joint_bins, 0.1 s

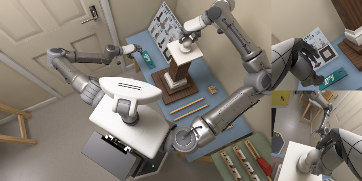R joints 94 48 -55 94 131 -84 -47, 561 -27 1211, 2 1 -100, -51 86 0, 29, tips 13 18 134, 16 81 136, 7 47 80, -11 43 72. L joints 19 80 -57 116 -17 -9 83, 543 301 859, 31 -21 -93, -76 53 -37, 54, tips 13 -16 134, 25 -86 135, 6 -86 135, -11 -86 131. Torso joints 719. Base. Camera -39 -141 1997, 27 25 -93, 51 -85 -8

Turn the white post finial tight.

128 126 129 125 130 123 122 36 128 132 128 128 124 127 128 128 127 128 128 126 128 128 128 128 128 128 128 132 128 128 128 128 128 128 128 128 128 128 128 128 128 128 128 128
